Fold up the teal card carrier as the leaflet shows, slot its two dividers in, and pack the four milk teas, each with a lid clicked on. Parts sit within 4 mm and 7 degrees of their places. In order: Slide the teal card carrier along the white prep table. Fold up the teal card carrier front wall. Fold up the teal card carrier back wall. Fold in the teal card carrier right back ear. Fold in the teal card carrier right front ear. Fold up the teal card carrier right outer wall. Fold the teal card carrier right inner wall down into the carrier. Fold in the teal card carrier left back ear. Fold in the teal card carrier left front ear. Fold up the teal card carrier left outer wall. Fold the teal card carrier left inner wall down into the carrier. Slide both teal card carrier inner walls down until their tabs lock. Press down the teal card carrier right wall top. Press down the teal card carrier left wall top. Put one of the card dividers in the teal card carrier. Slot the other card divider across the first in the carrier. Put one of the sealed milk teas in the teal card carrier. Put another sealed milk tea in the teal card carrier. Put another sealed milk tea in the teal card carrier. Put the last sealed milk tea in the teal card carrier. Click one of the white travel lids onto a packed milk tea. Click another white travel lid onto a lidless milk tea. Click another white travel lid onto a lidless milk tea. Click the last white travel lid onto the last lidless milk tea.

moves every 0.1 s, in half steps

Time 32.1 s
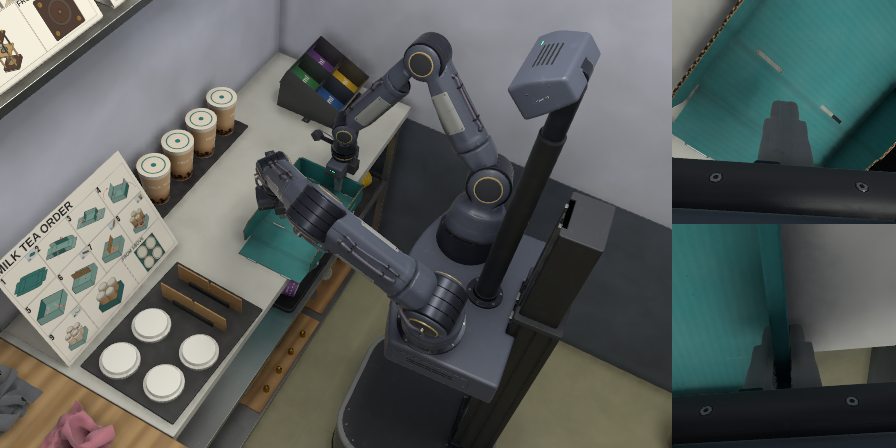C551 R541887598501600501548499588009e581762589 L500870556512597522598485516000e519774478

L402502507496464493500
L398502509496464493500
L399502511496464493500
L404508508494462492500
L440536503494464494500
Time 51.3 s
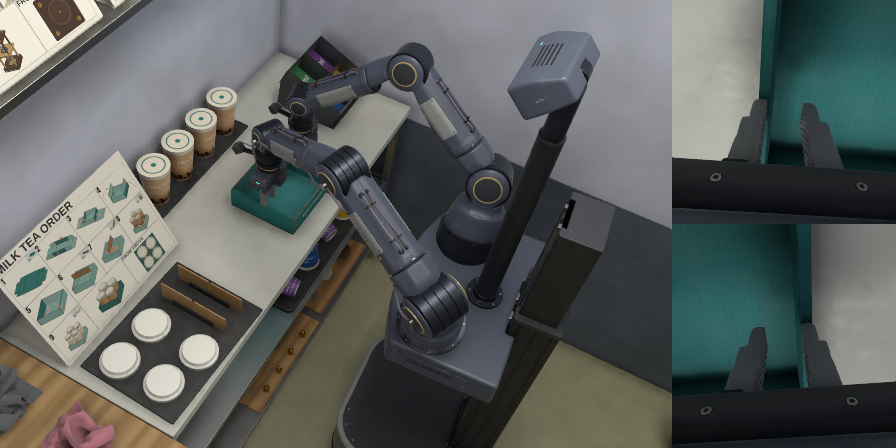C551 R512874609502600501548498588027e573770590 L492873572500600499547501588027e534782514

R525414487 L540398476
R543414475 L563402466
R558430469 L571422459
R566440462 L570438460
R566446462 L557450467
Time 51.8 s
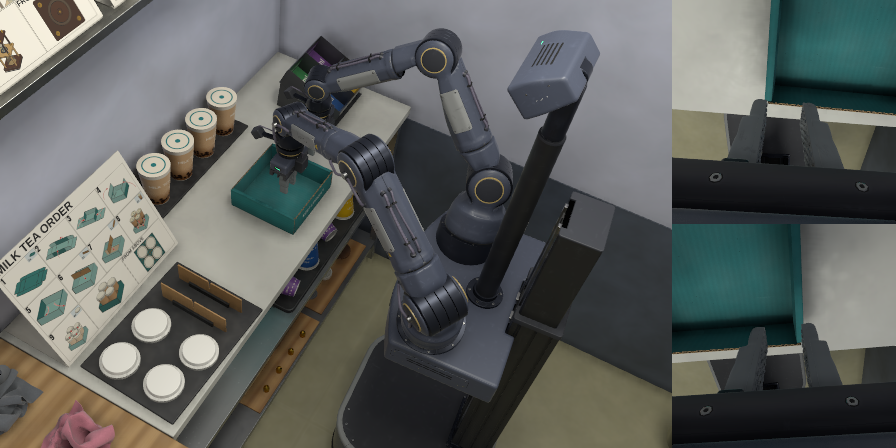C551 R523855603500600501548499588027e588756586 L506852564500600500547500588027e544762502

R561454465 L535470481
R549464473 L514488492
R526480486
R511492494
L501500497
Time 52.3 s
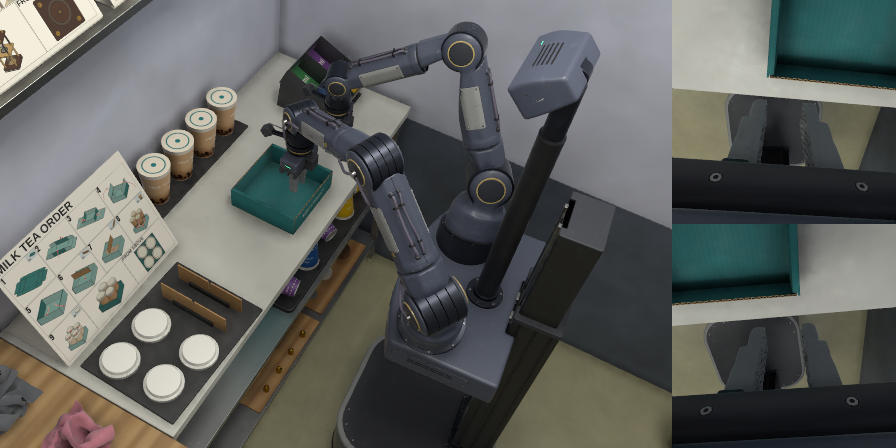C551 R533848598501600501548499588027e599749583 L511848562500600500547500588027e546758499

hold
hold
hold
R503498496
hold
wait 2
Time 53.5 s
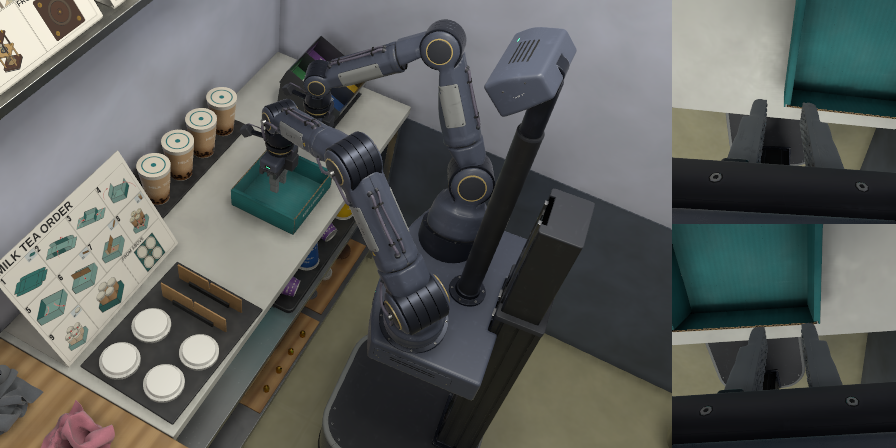C551 R517848597501600501546499589027e586749584 L495848561500600500545500589027e535758499

B553520513
B548518512
B540514509
B524509506
hold
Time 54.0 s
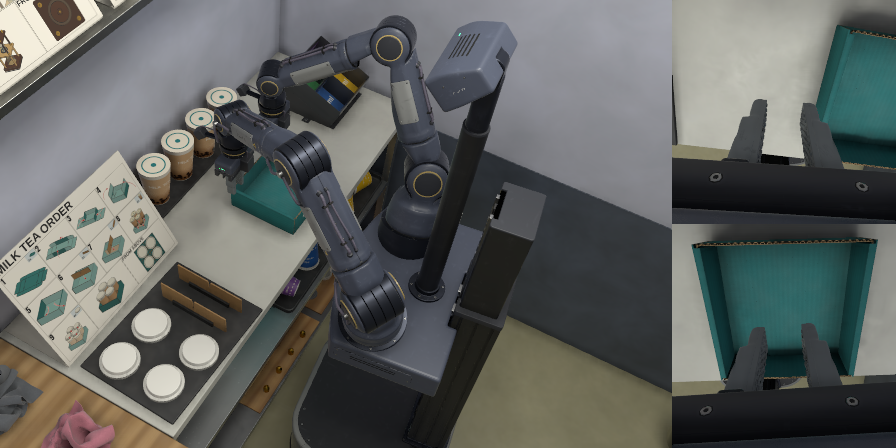C551 R492848595501600501543499590027e561749584 L472848558501600500542500591027e512758497

R507496497
hold
hold
hold
hold
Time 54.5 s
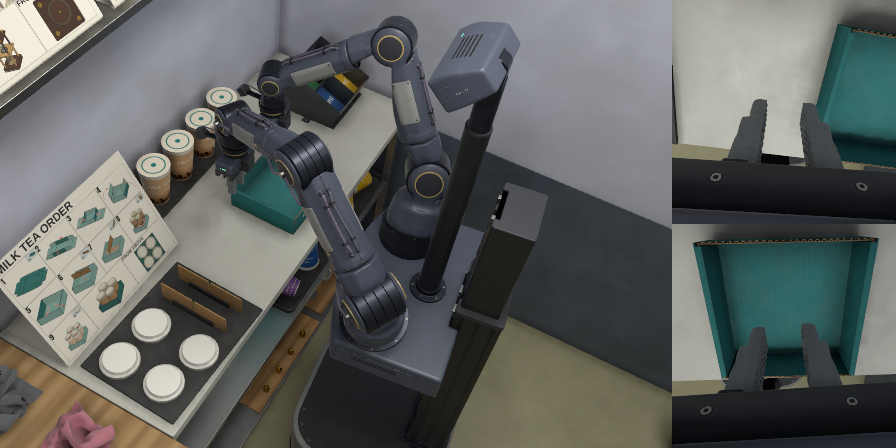C551 R493848594501600501543499590027e560749584 L473848558500600500542500591027e512758497

hold
R529500520 L495502467500502500509
R558504544 L487508435500504500500
R581506559 L482510409500506500500
R593506567 L480510397501506502500
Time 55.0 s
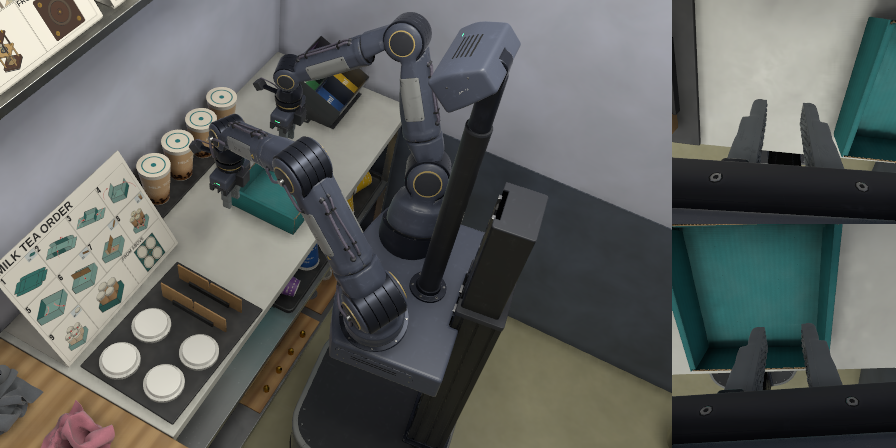C551 R503849602501600501543499590027e567748586 L470849547500600500545500589027e511755490

R596506572 L479514389501506502500
R595506570 L480518390500508500500
R592508569 L478526396500508500500
R595508570 L478538397500508500500
R595506570 L482554409
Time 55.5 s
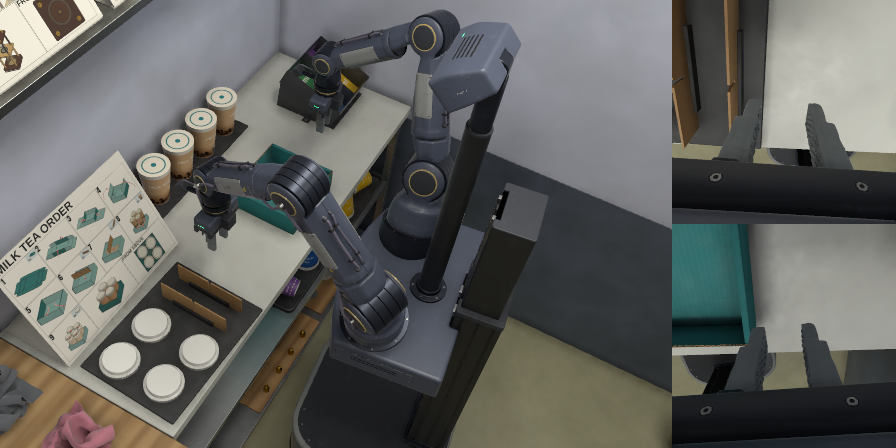C551 R529851622500600501543499590027e582746589 L464857518500600500551500586036e509752474

R595506570 L484566419
R585506564 L490570441
R572506555 L494564459
R543502531 L498540481
R519500511
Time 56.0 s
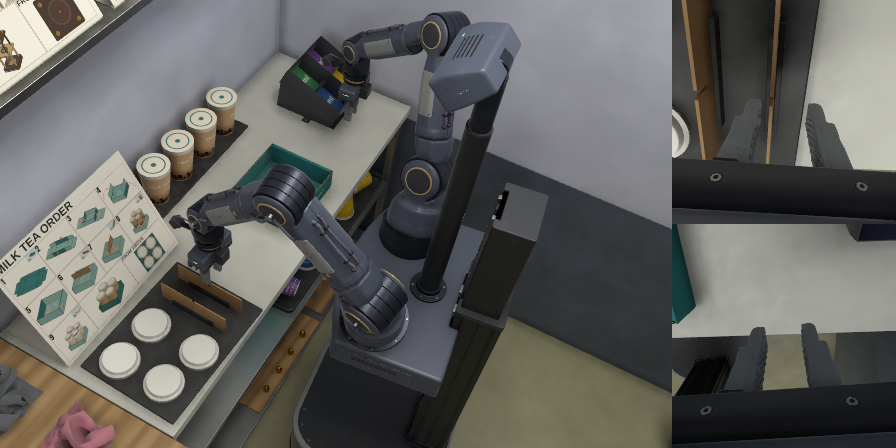C551 R546852635500600500543499590027e588746589 L462872507500600500551500586036e503756472

hold
L501498497
hold
hold
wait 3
L495516489500502500488
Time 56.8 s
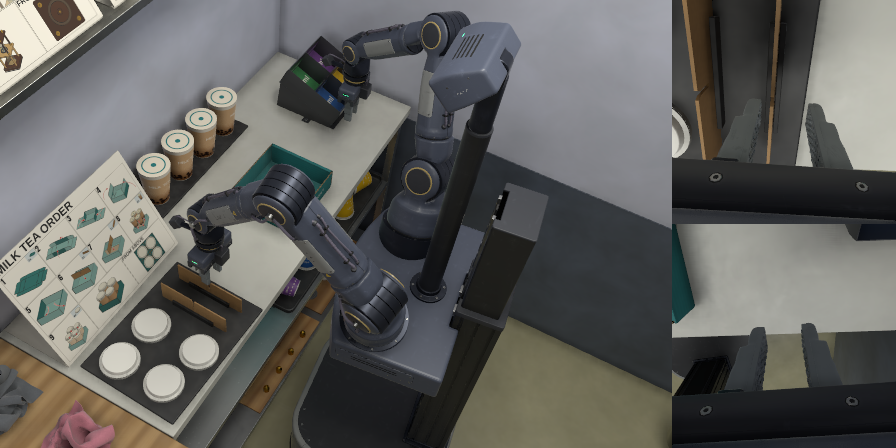C551 R546852635501600501543499590027e588746589 L462871507500600500551500586036e503756472

L492532482
L493542486
L497540495
L501528497
L501510497
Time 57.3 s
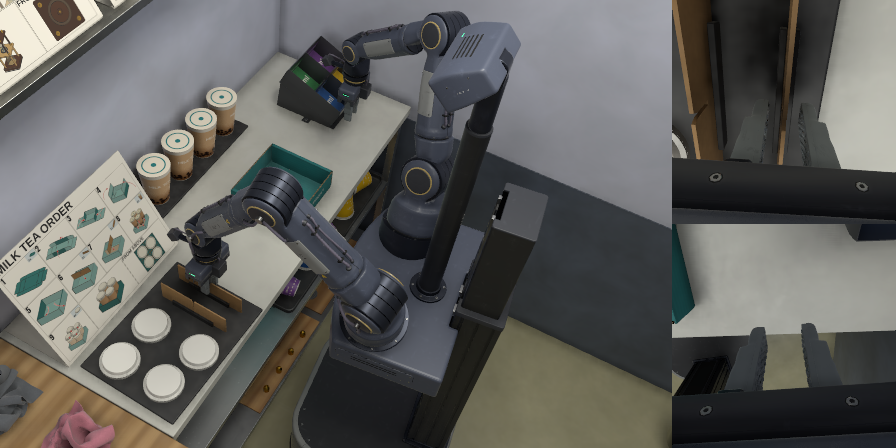C551 R546853635501600501543499590027e588746589 L460880504500600500552500586024e498760474

L502500499
L502500499
L502500499500500500476
hold
hold
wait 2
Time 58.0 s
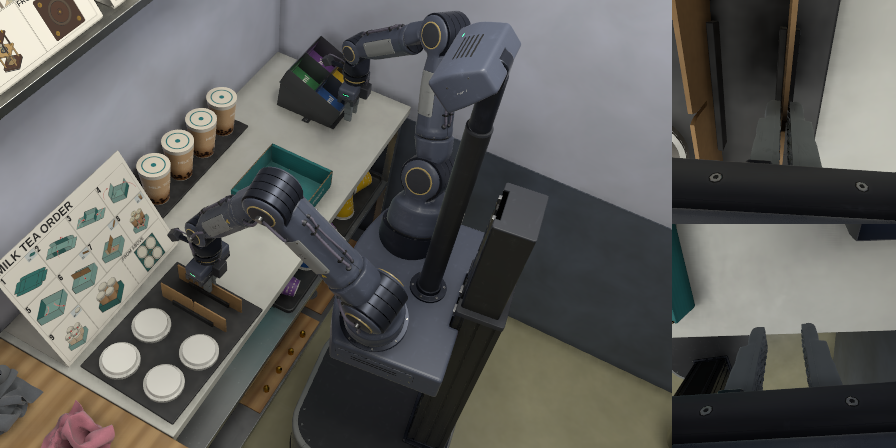C551 R546852635501600501543499590027e588746589 L460881504500600500552500586006e498760474

hold
L502482499
L502454499
L507424510501506502500
L515404526500518500500
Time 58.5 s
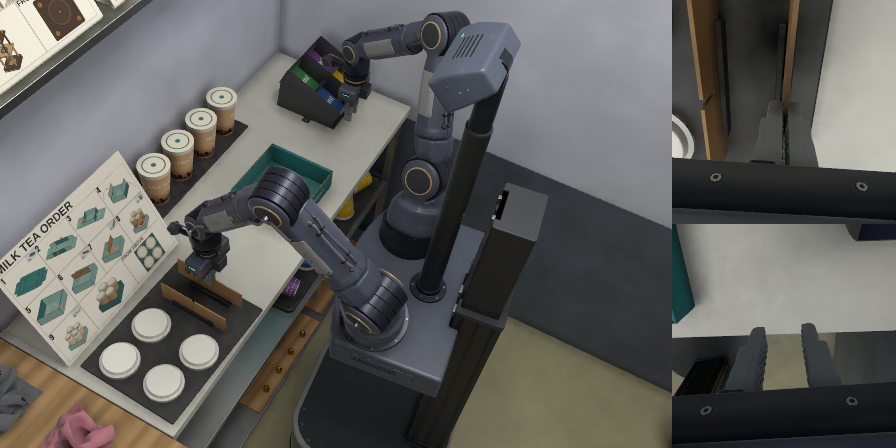C551 R546852635501600501543499590027e588746589 L460873505500600500553500585002e502756471

L522398543500528500500
L525400553500532500500
L528416555499534498500
L531436561499536498500
L532462564500536500500
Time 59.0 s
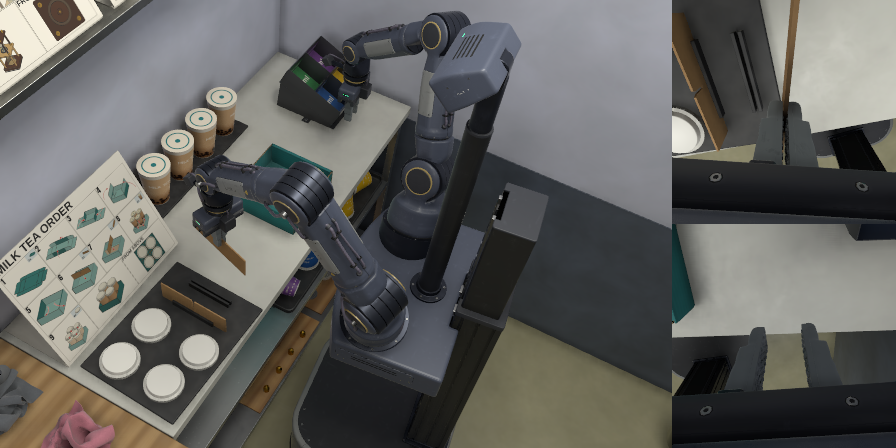C551 R546852635501600501543499590027e588746589 L466851517500600500572500569002e511750469

L534480568500538500500
L538494577500540500500
L541508587500538500500
L542514589502536499500
L539516579502536499500
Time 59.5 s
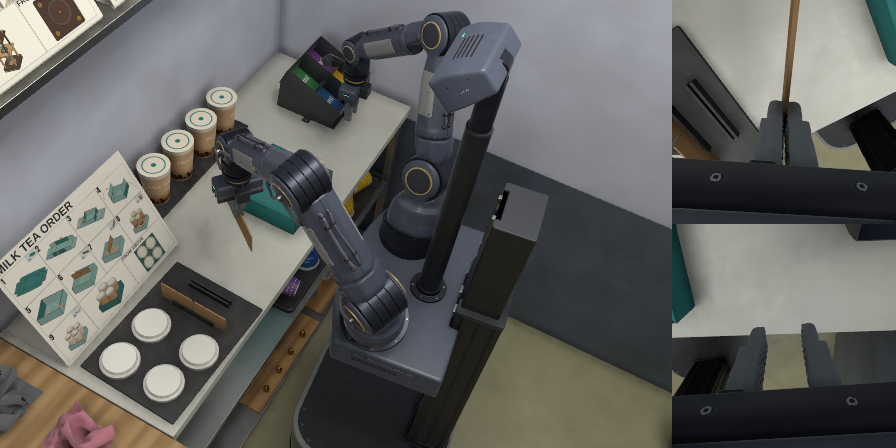C551 R546853635501600501543499590027e588746589 L476849539500600499592500539002e510752480

L533516566503536501500
L533518566501538502500
L535518570500540500500
L537522575500540500500
L537524575502538499500
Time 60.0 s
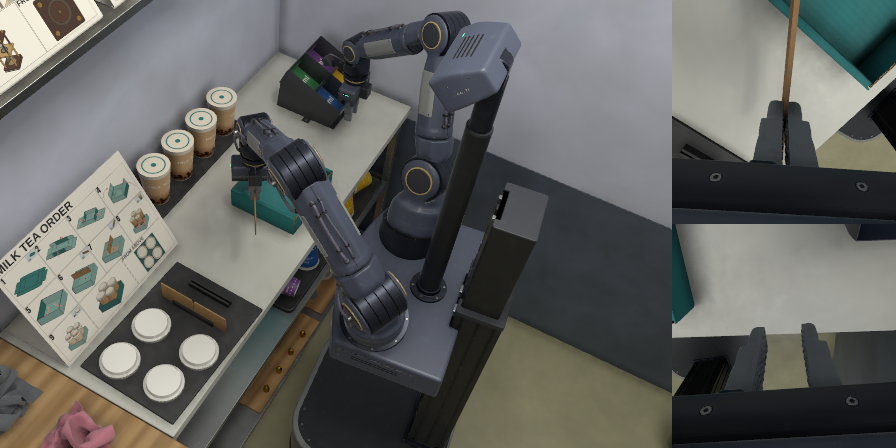C551 R546853635501600501543499590027e588746589 L484854556500600499600500509002e508758493

L539524579502540499500
L539524579503538501500
L537524573501534502500
L527518553501526502500
L515508526
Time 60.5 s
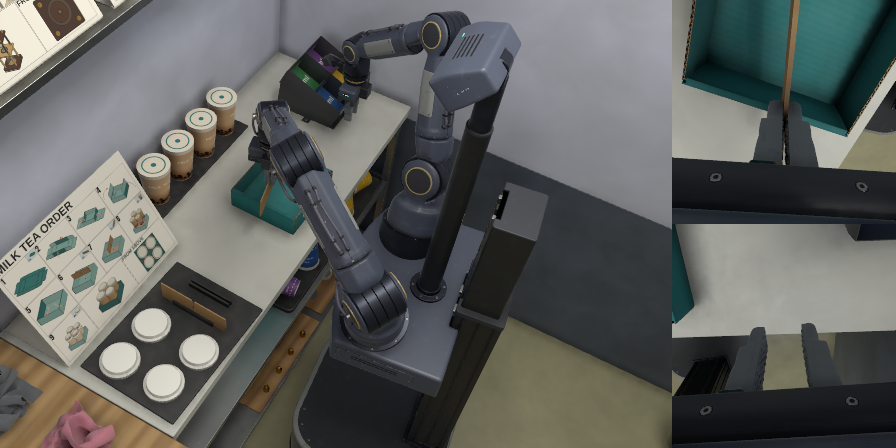C551 R546853635501600501543499590027e588746589 L494861576500600499597500475002e509768507

L504500505502504499500
L500498496
hold
hold
L516502525
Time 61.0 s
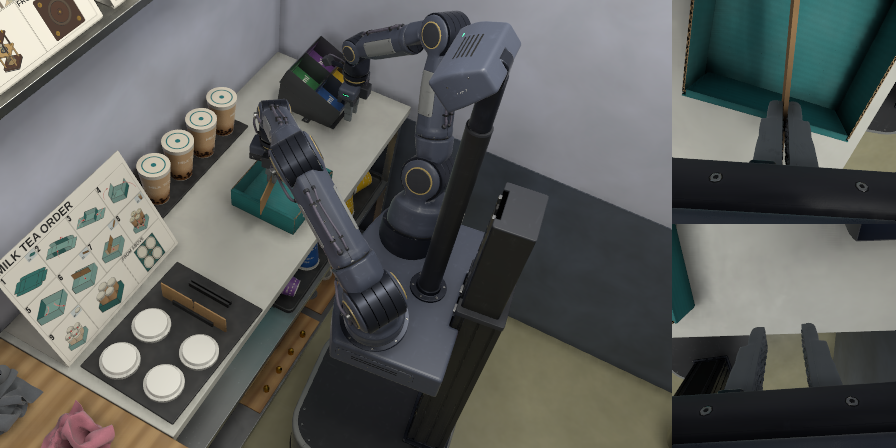C551 R546853635501600501543499590027e588746589 L494861577500600500596500473002e508768508

L529508553
L538520566498498501500
L531530556501500502500
L521544535501508502500
L508552512502518499500
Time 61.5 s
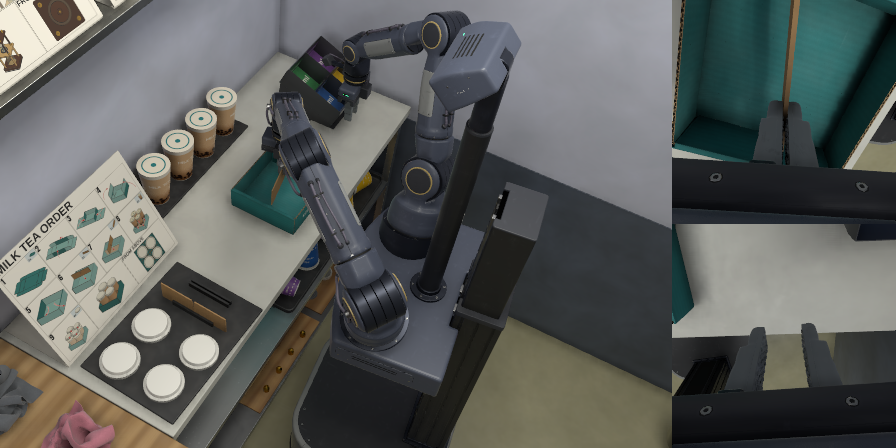C551 R546853635501600501543499590027e588746589 L501866590500600499596500473002e513777520

L502558499502528499500
L498556496502532499500
L501546497500526500500
L501534497500514500500
L501522497
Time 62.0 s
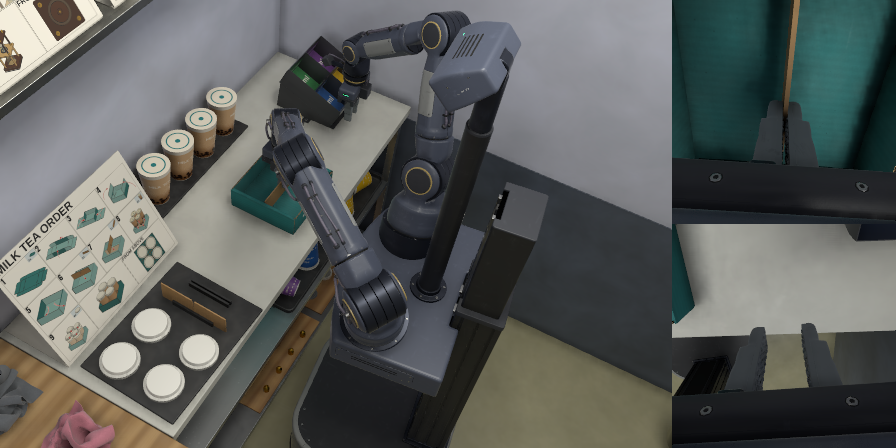C551 R546853635501600501543499590027e588746589 L502880591500600500588500452002e510784522

L501512497
L501504497
L501500497501500502516
hold
hold
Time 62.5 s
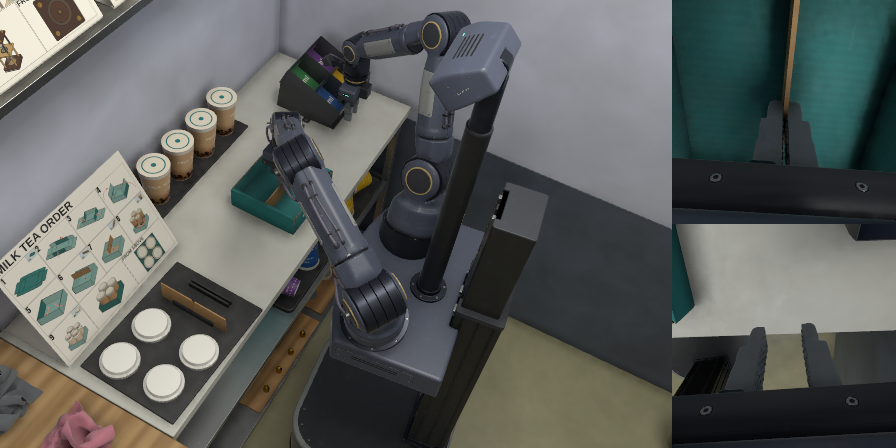C551 R546853635501600501543499590027e588746589 L502882591499600500587501451002e510785523

hold
hold
hold
hold
hold
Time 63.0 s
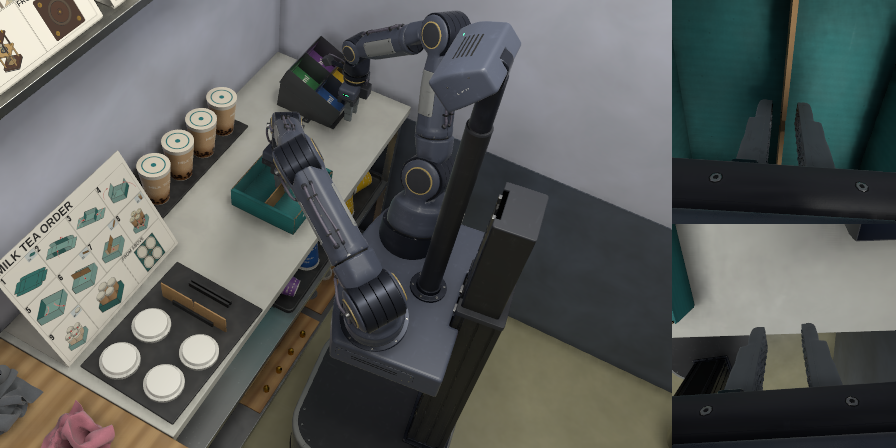C551 R546853635501600501543499590027e588746589 L502882591499600500587500451018e510785523

L501466497
L497434495
L485412476500494500500
L470414454499488498500
L454420435499484498500
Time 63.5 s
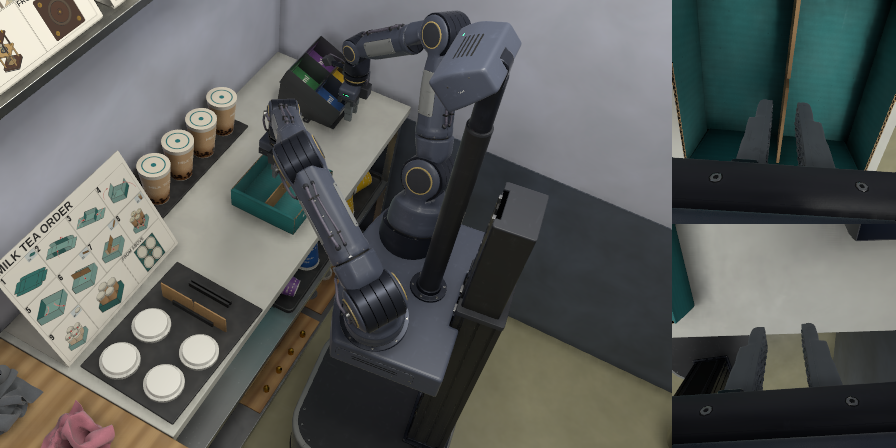C551 R546853635501600501543499590027e588746589 L498867587500600500589500455018e509776516

L451432424499480498518
L455454424500474500500
L462470429500468500500
L469484433500466500500
L468488431500462500500
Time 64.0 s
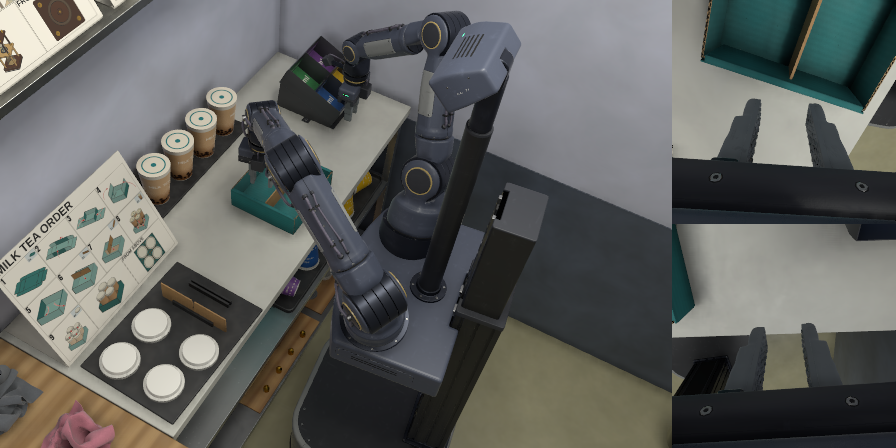C551 R546853635501600501543499590027e588746589 L488856571500600500597500474036e506764500

L468492427498460501500
L469494424498458501500
L469496424500460500500
L468496422500460500500
L468496422499458498500
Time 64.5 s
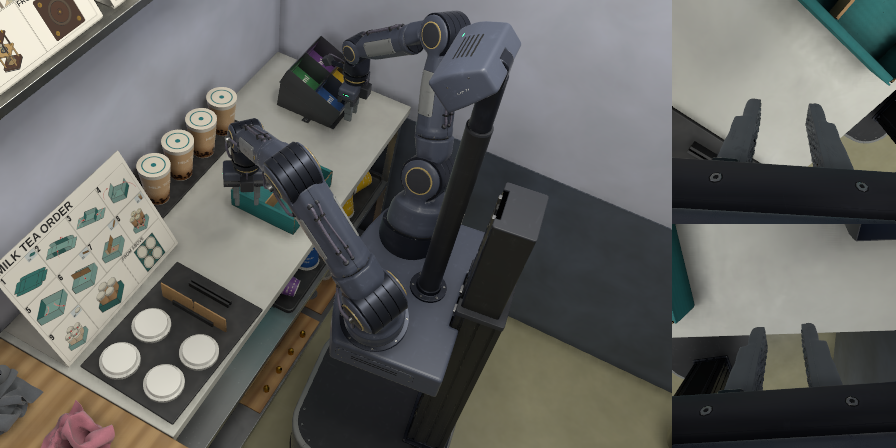C551 R546853635501600501543499590027e588746589 L479855550500600500599500513036e506757488

L469496424500460500500
L467496425500460500500
L468496422500460500500
L469496424500460500500
L468496422498460501500
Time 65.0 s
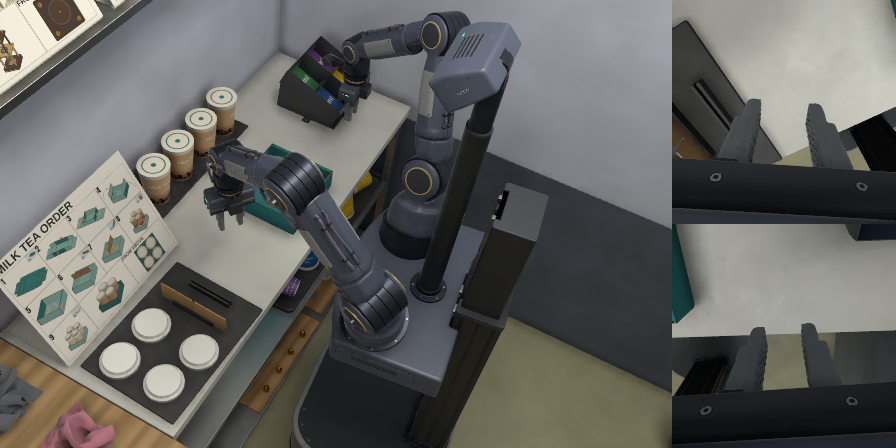C551 R546853635501600501543499590027e588746589 L470854531500600500588500548036e508753477

L469498424500460500500
L470500426500460500500
L470504430500460500500
L472508431498458501500
L475514437500460500500
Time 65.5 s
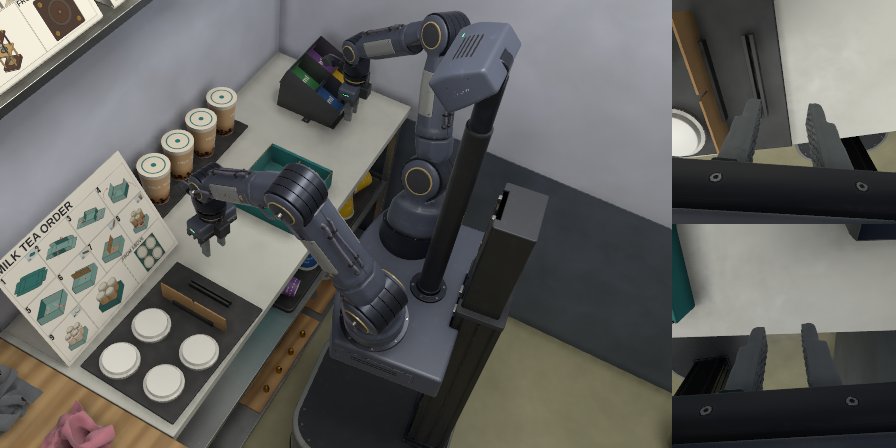C551 R546852635501600501543499590027e588746589 L462855513500600500565500576036e508751469

L474522439500466500500
L473538433500478500500
L470554426
L473564433
L479560450
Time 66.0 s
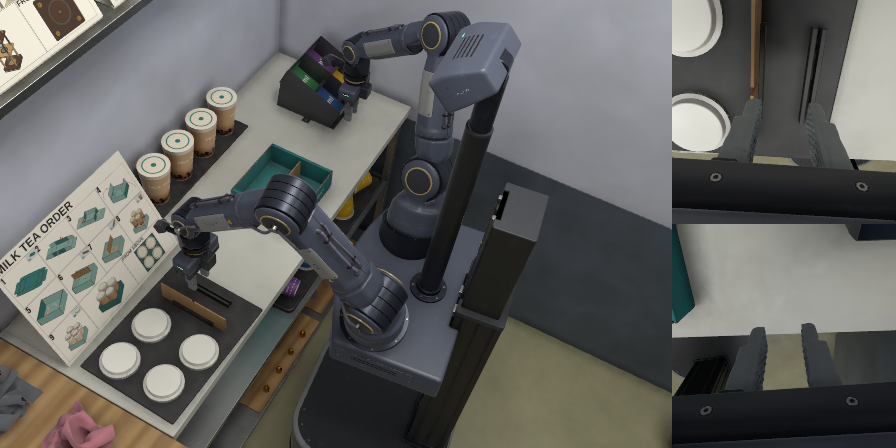C551 R546852635501600501543499590027e588746589 L454866496500600500551500586036e503755465

L491538471
hold
hold
hold
hold
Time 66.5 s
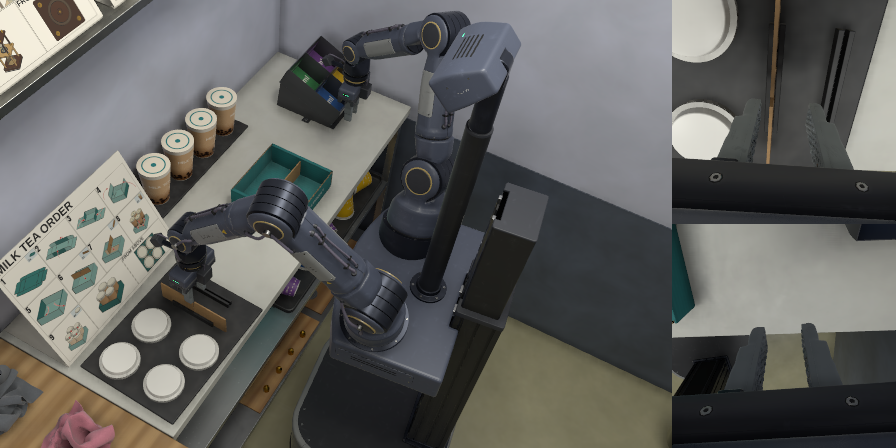C551 R546852635501600501543499590027e588746589 L453871493500600500551500586036e500757464

hold
L496516491500500500488
L492532484
L493544486
L497542493
L501528497
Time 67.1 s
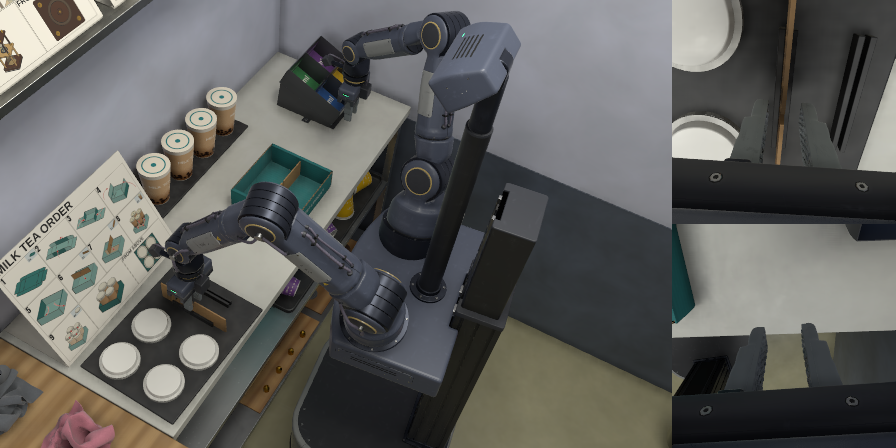C551 R546852635501600501543499590027e588746589 L452879491501600500551500586024e496761465

L501512497
hold
hold
L502498499500500500476
hold
hold
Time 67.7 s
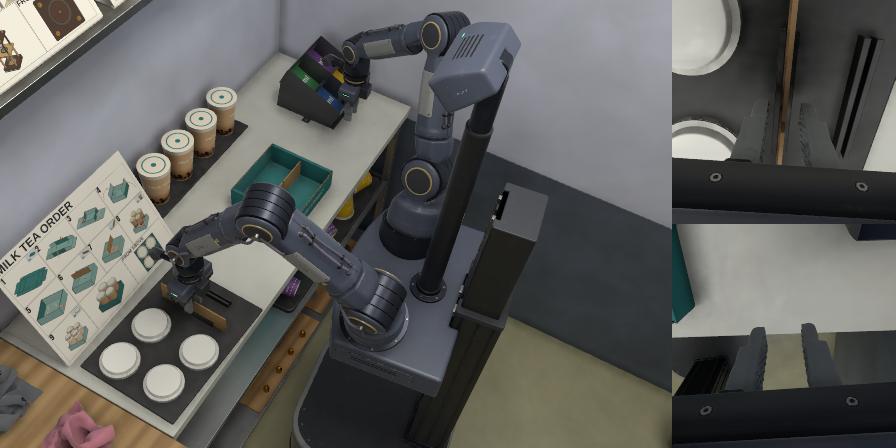C551 R546852635501600501543499590027e588746589 L452881491500600500551500586019e495762466

hold
hold
hold
R500498496498500501500 L502494499
R486496475488502508500 L502470499
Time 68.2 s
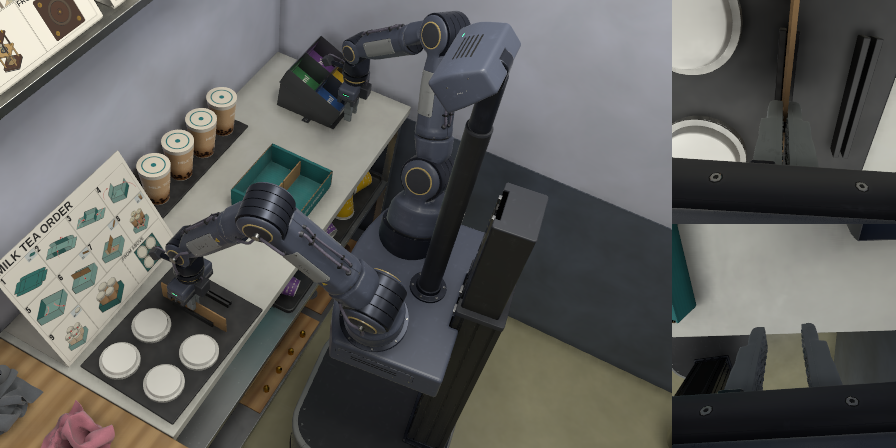C551 R546852634500600500543500590027e588746589 L452880491501600500551500586002e495761466

R471492456476504515500 L504442503
R463488444472506520500 L512416516510502493500
R461488441470506521500 L522402532522504485500
R460488439468506522500 L528400542529504477500
R460488439468506522500 L532406549531504477500
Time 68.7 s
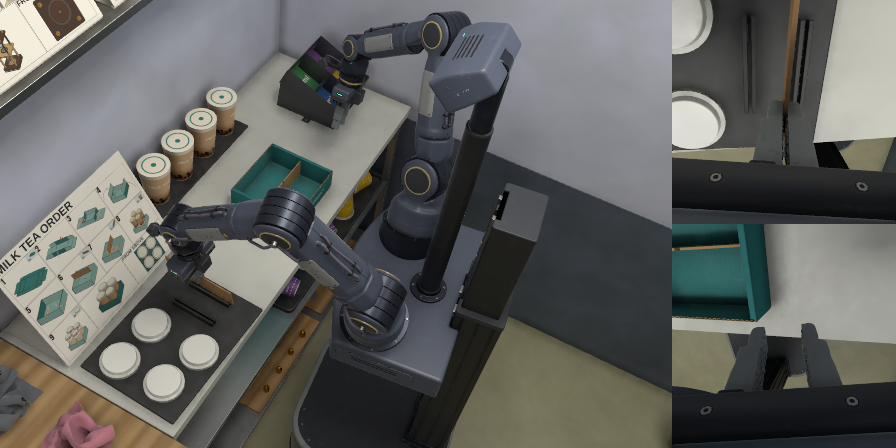C551 R536850620483595475545530584027e589746590 L456858497511598514552482583002e503754457

R459488442468506522500 L534428553527504478500
R459486442468506522500 L534446553526504481500
R462486443470506521500 L533466546527504478500
R462486443471506523500 L529474544529502477500
R462484443468506522500 L529480544531502477500
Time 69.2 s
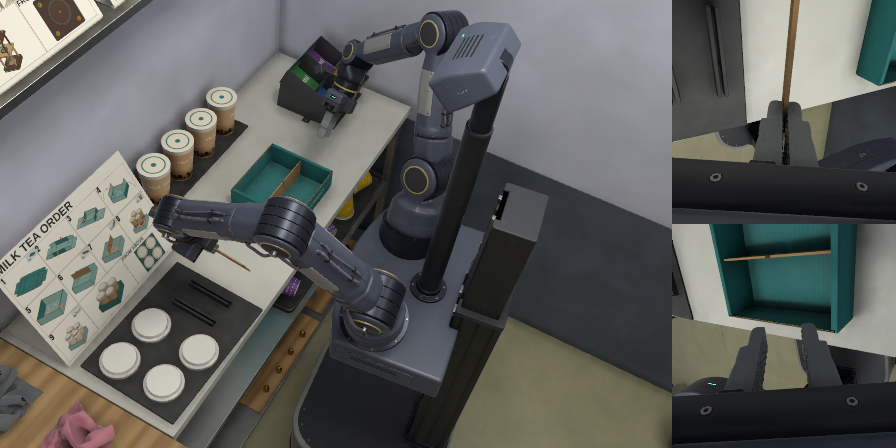C551 R525847606464580452540560570027e588747592 L464847510530588536548453574002e504754452

R462484443468506522500 L533482546531504477500
R462484443468506522500 L535484550531504477500
R463484444470506521500 L535486552531504477500
R463484444468506522500 L536488554531504477500
R464482446470506521500 L535486552530504479500
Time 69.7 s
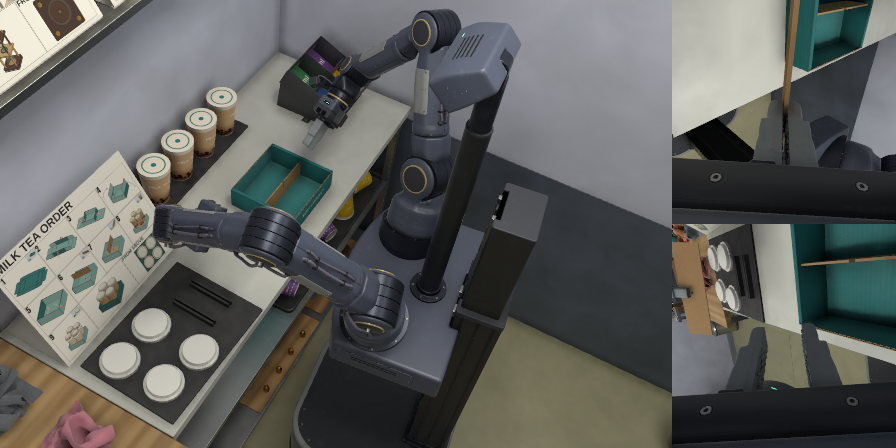C551 R515843591448556435530583548027e584749596 L473843524548567556538426556002e498760451

R463482444468506522500 L535486552532504478500
R463482444468506522500 L535486552531504477500
R464482446468506522500 L535486552531504477500
R464480446471506523500 L535484552531504477500
R466480447471506523500 L535484550531504477500
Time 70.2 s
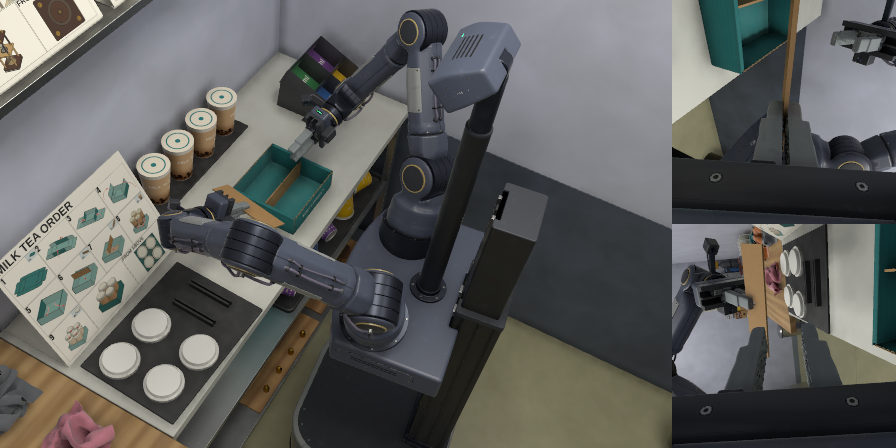C551 R505838578436526427514597522027e578754603 L481840537561539569523408532002e489768451

R466482447468506522500 L535484550531504477500
R465482450468506522500 L534486548530504479500
R466482452472506520500 L534484548530504479500
R471488456482504513500 L531484547531502477500
R472494464 L529484544527502478500
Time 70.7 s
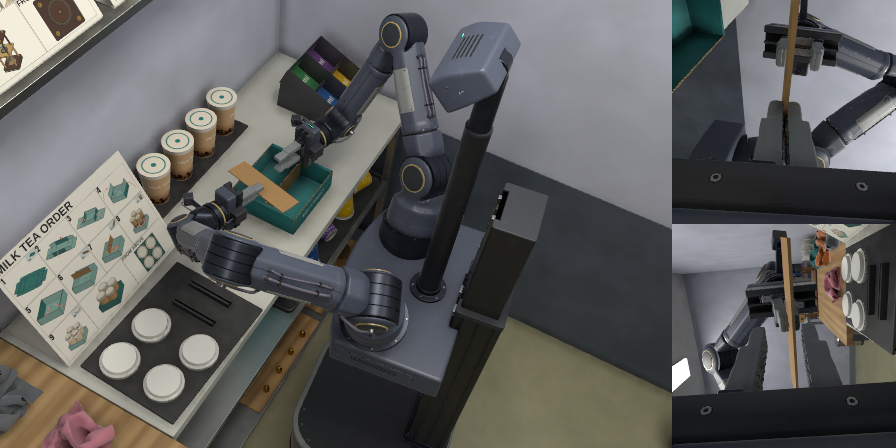C551 R497835567432500427500600500027e569763611 L489836549568510573506401508002e480781453

R474498468 L519490526517502485500
R473498466
R473500466 L502498499
R475498470
R485498483
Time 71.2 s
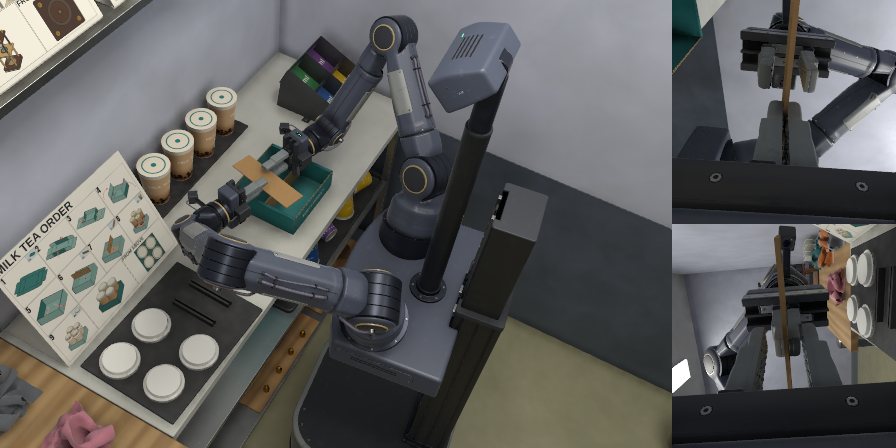C551 R490835559432500427500600500027e563765610 L491835552569500573500400501002e477785455

hold
R502500499
R502498499500500500473
hold
hold
hold
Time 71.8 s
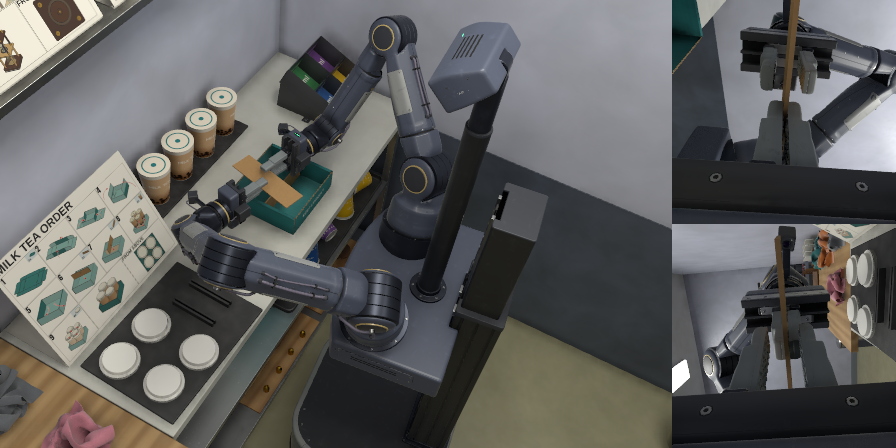C551 R489835558432500427500600500016e563765610 L491835552569500573500400501002e477785455

hold
hold
hold
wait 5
L502500499500500500520
hold
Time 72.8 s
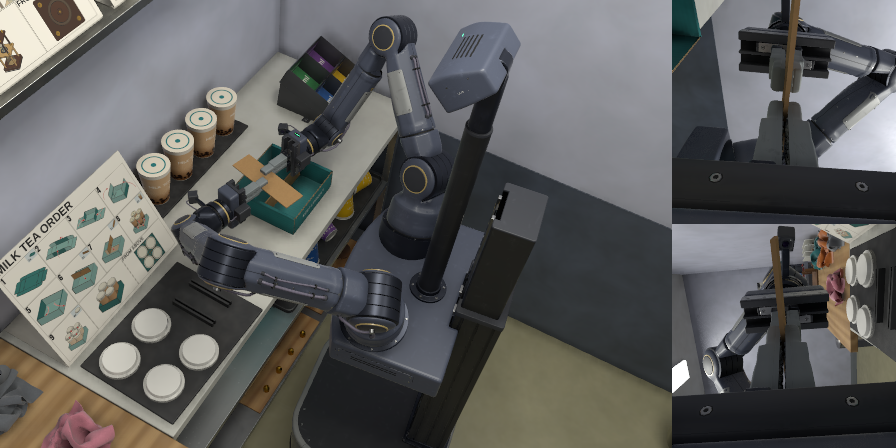C551 R489835558432500427500600500002e563765610 L491835552569500573500400500002e477786455

hold
hold
hold
hold
R511498510 L492500488
